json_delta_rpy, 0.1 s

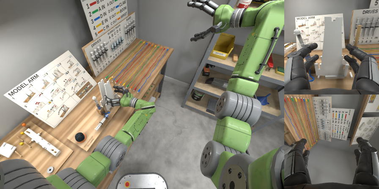R 695 -248 513, 67 66 -34, 15 33 93, 126, tips 18 -74 147, 18 74 147, -18 74 147, -18 -74 147. L 586 175 141, 47 88 -8, 87 -48 -9, 74, tips 18 45 147, 18 -45 147, -18 -45 146, -18 45 147. Base. Head -2 53. Camera 107 -3 769, 60 -2 -80, -3 -100 0

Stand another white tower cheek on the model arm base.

{"left": {"position": {"x": 1.6, "y": 3.1, "z": 0.1}}}
